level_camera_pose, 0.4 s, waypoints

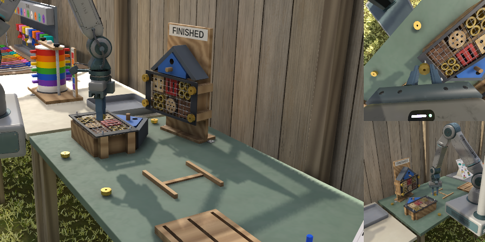R -251 447 1460, 0 100 0, 8 -1 100, 27. Base. Camera 597, 1 30 95, 100 -3 0
R437612615500600500508499600027 B500500500

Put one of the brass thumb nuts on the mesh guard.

R437613615500600501508499600017
